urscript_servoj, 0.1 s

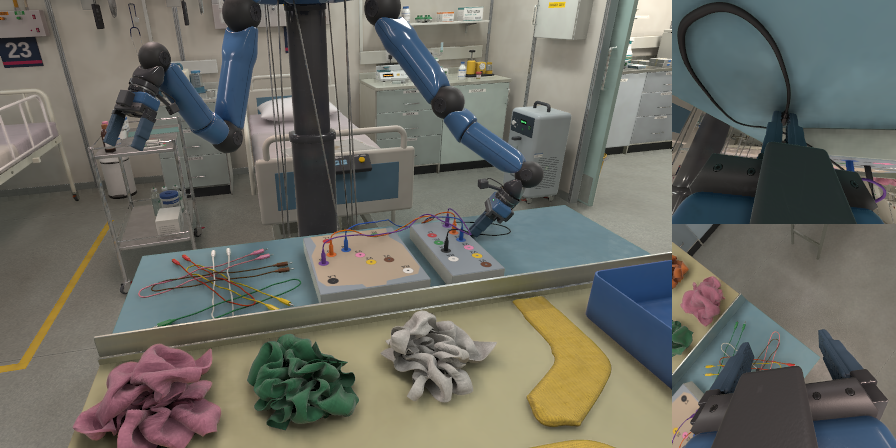R joints 42 15 131 0 -110 0, 430 -531 367, 45 -40 -80, -67 -74 0, 94. L joints 36 37 27 17 -95 27, 447 405 18, -22 -53 -82, 92 -39 0, 10. Torso joints 837. Base. Camera 1576 -230 630, -89 16 -42, 19 98 -3
servoj([0.7332, 0.2684, 2.2911, -0.0009, -1.9142, -0.0033]) # right
rq_move(0) # right
servoj([0.6355, 0.6479, 0.4688, 0.2996, -1.6551, 0.4732]) # left
rq_move(228) # left
set_torso([0.837])
set_base([0.000, 0.000, 0.0000])

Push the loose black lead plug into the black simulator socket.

servoj([0.7350, 0.2683, 2.2912, 0.0007, -1.9140, -0.0039]) # right
servoj([0.6308, 0.5816, 0.6454, 0.3023, -1.7501, 0.4934]) # left
rq_move(255) # left
set_base([0.000, 0.000, 0.0002])
